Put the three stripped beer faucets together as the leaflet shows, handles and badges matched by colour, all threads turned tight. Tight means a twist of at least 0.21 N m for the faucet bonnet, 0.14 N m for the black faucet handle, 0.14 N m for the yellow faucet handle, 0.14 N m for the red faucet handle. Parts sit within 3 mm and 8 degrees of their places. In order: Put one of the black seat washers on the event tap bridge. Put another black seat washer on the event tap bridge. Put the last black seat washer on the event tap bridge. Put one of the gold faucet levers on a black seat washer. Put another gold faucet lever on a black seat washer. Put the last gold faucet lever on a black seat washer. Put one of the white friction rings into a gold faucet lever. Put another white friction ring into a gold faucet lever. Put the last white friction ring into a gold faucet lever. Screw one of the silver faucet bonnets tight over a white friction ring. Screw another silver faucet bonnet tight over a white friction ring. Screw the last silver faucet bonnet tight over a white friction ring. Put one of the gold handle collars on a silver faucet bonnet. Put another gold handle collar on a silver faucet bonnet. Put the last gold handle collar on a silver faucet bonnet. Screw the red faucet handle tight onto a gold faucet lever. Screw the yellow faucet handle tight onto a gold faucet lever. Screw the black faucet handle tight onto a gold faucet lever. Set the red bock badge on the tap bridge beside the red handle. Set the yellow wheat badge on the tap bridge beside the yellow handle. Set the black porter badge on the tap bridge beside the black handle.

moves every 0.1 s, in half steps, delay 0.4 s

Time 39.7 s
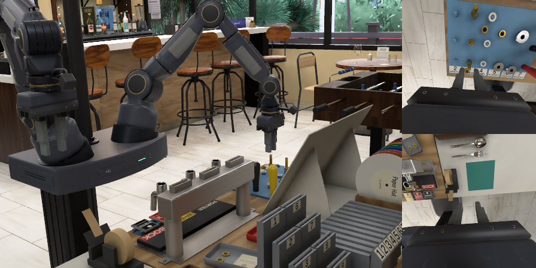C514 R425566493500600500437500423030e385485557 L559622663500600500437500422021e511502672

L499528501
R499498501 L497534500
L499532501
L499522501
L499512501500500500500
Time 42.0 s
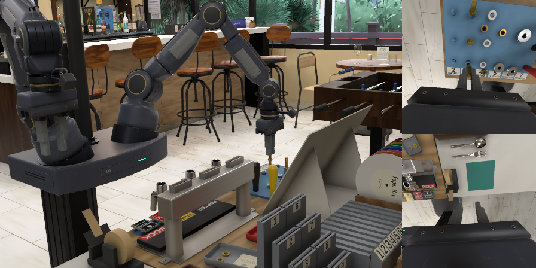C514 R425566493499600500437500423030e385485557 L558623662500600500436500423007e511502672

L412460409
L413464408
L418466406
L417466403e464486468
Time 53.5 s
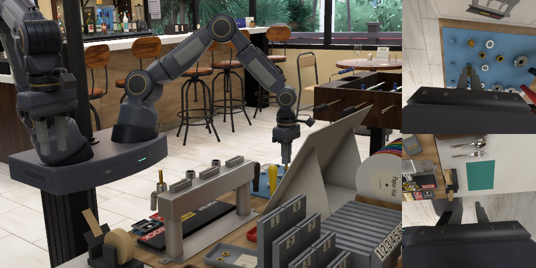C514 R425566493500600500437500423030e385485557 L571631653500600500436500423007e520514666

L443422465
L417432446
L404442434e432442480
L402450427500500500500e435450480
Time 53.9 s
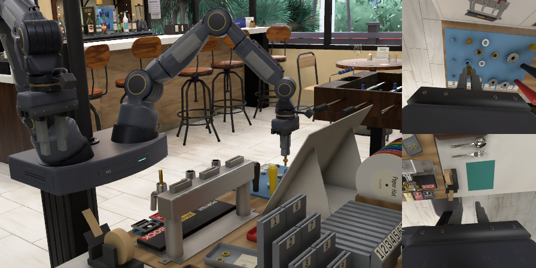C514 R425566493500600500437500423030e385485557 L570621652500600500436500423007e516509667

L402456421
L403458417
L407462412
L409464409
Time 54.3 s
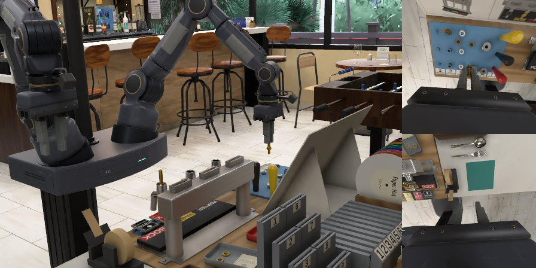C514 R424566493499600500437500423030e385485557 L552607639500600500436500423007e503496665

L412466406
L415468406
L420472403
L421474399
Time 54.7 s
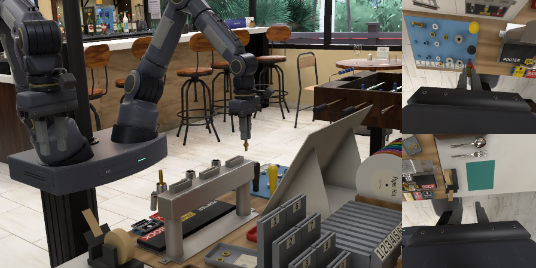C514 R424566493500600500437500423030e385485557 L529597617501600500436500423007e488487660

L424476396
L428476391
L434480391
L440484393
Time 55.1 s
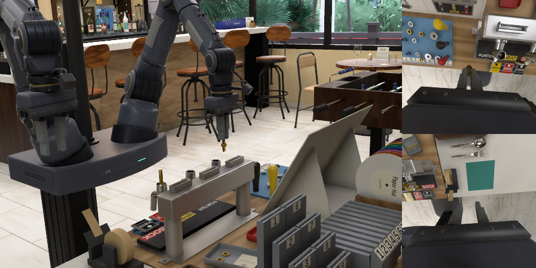C514 R424566493500600500437500423030e385485557 L514592598501600500436501423007e484485654

L449490401499500501500
L459496416
L474504445
L487508470
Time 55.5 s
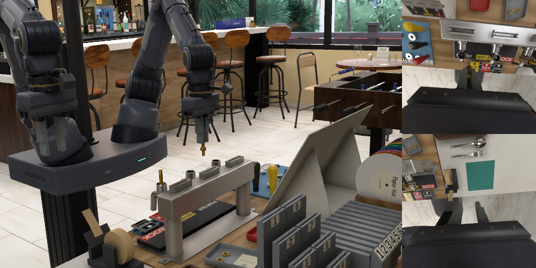C514 R424566493500600500437500423030e385485557 L499587574500600500436501423007e478488640

L496506489
hold
hold
hold
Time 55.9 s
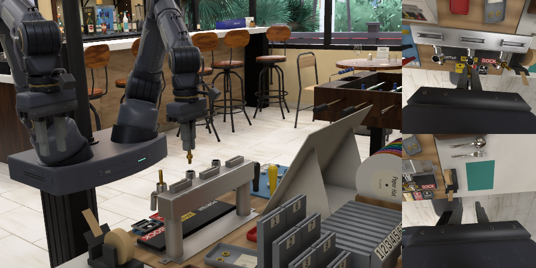C514 R424566492500600500437500423030e385485557 L491588557500600500437500423007e475494626

hold
L500498506
L502498507
L503498505
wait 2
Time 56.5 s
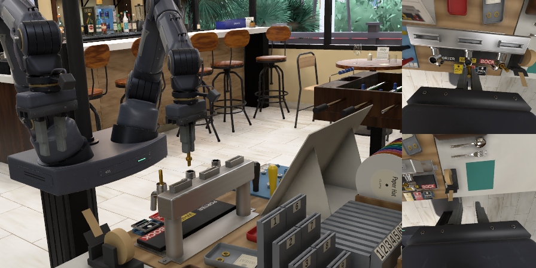C514 R424566493500600500437500423030e385485557 L491588557500600500436500423007e475494625

hold
L500506503
L500514503
L500520503
L500522503
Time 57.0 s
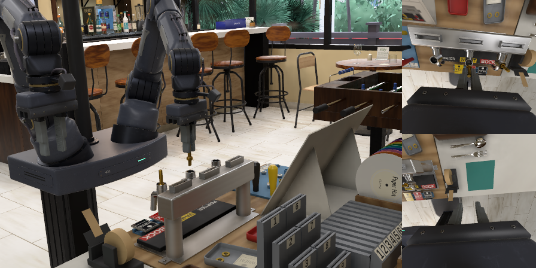C514 R424566493500600500437500423030e385485557 L492588557500600500437500423007e475494626

L499522504
L499522504
L500520503
L500518503
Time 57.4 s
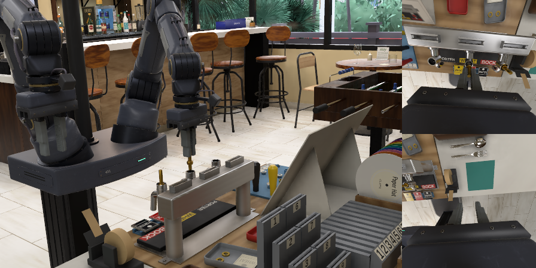C514 R424566493500600500437500423030e385485557 L492592557500600500436500423007e475495625

L500512503
L500506503
hold
hold
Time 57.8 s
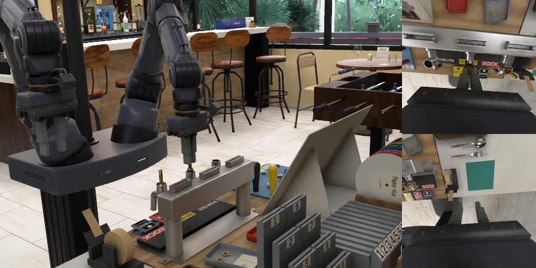C514 R424566493500600500437500423030e385485557 L492597557500600500437500423007e476496623

L499500501500500500513
hold
hold
hold
hold
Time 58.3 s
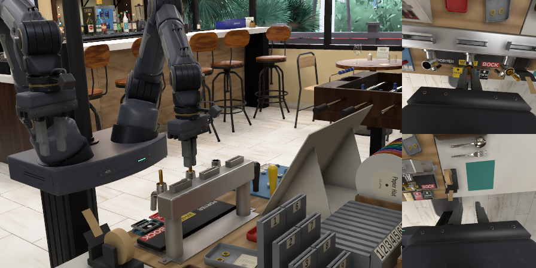C514 R424566493500600500437500423030e385485557 L492598557500600500437500423007e476497622

hold
L499480504
L499458504
L500430503
L503414505
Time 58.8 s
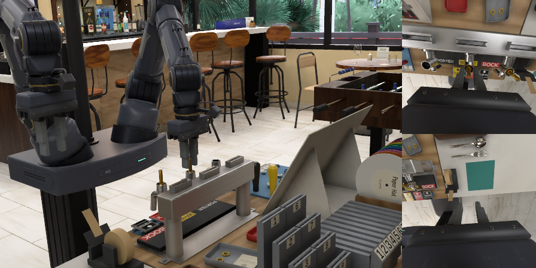C514 R424566493500600500437500423030e385485557 L492598557500600500437500423020e476497622

L520426520
L542452540
L569478564
L587498582
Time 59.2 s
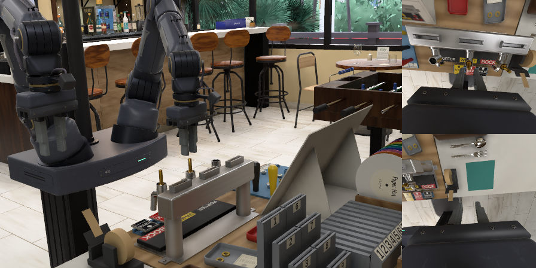C514 R424566493500600500437500423030e385485557 L492587557500600500437500423020e475494625

L595514589
L598522592
L595526589
L595530589
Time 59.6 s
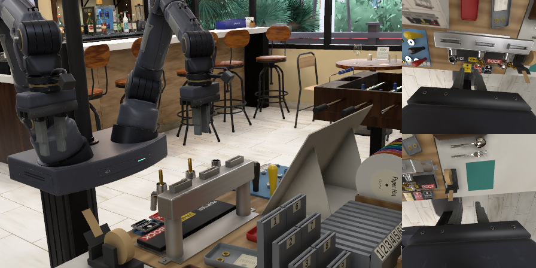C514 R424566493500600500437500423030e385485557 L503578567500600500436500423020e478490635

L595534589
L592536586
L595540589
L592540586
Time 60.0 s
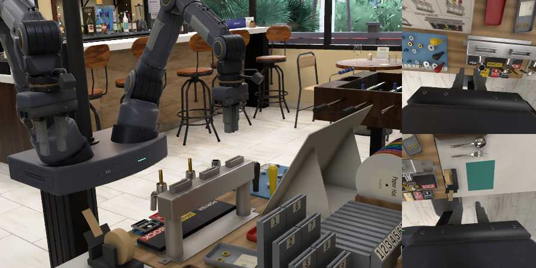C514 R424566493500600500437500423030e385485557 L524583587499600500436500423020e486489645

L592544586
L592546584
L592550584
L589552584
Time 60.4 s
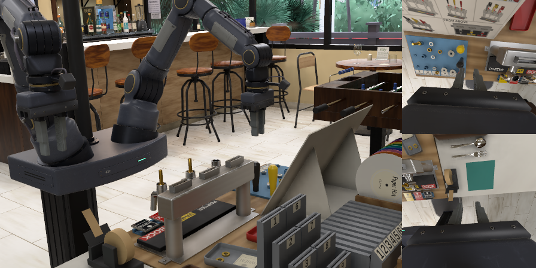C514 R424566493500600500437500423030e385485557 L545592606499600500436499423020e495492652

L584556580
L581562577
L568562562500500497500
L551558548
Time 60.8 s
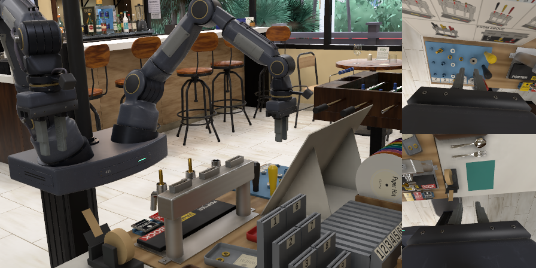C514 R425566493500600500437500423030e385485557 L565603625499600500436499423020e506500656

L530544529
L512528513
L503514505
hold
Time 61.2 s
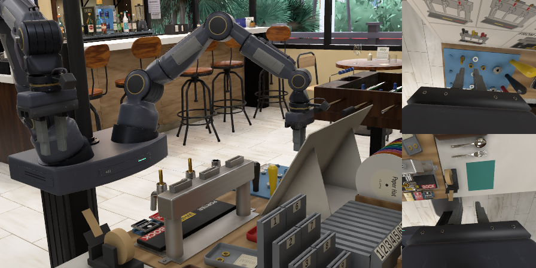C514 R425566493500600500437500423030e385485557 L581616640499600500436500423020e518512660

hold
hold
hold
L497498500
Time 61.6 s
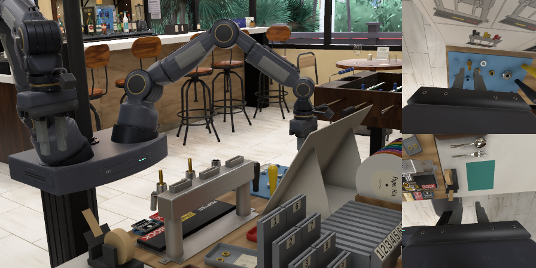C514 R425566493500600500437500423030e385485557 L584622643500600500436500423020e522518661

L497498497
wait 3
L497514500
L497528500
L497534503
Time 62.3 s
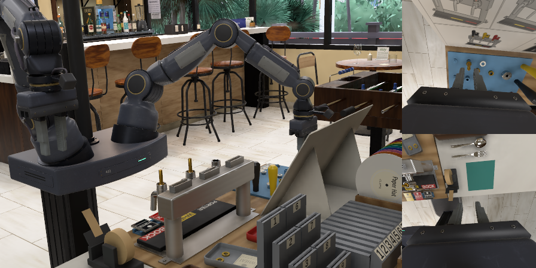C514 R425566493500600500437500423030e385485557 L584622642500600500437500423020e522518661

L499532501
L499522501
L497510500
hold
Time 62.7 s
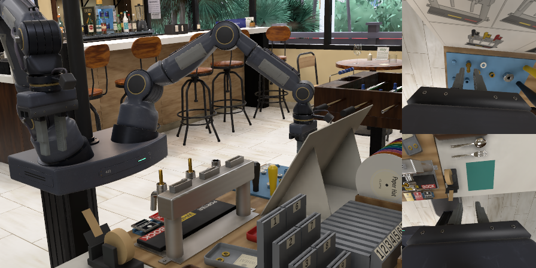C514 R425566493500600500437500423030e385485557 L584626642500600500436500423020e523520660

hold
L499498501500500500479
hold
hold
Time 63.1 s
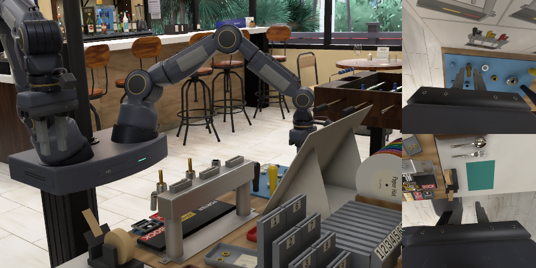C514 R425566493500600500437500423030e385485557 L584631642500600500437500423020e525523660

hold
hold
hold
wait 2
L497480500
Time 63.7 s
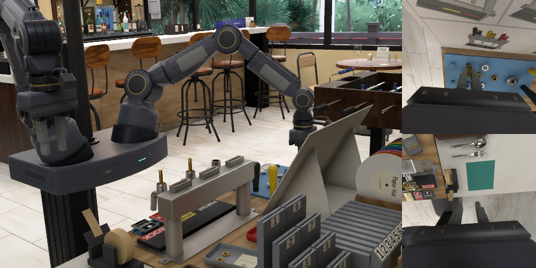C514 R425566493500600500437500423030e385485557 L584631643500600500437500423007e525523660

L496458499
L488436492
L475422480
L448418459
L425428439
L410436426
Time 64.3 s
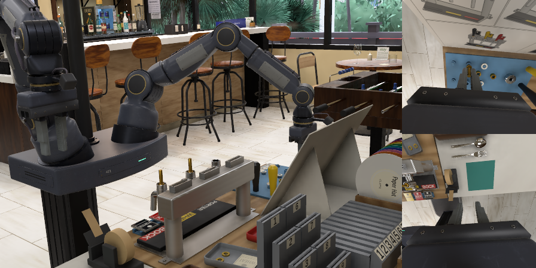C514 R425566493500600500437500423030e385485557 L584626642500600500437500423007e523520660

L406444422
L403448420
L402454421
L403458422
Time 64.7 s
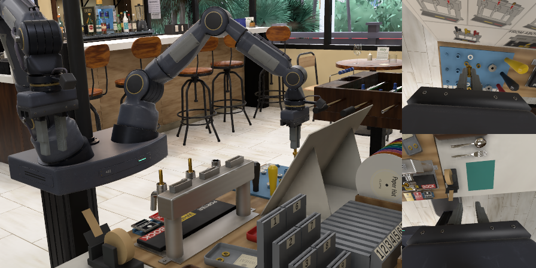C514 R424566493499600500437500423030e385485557 L573610634500600500437500423007e513507659

L402460421
L399462418
L400466420
L400468417e455486463
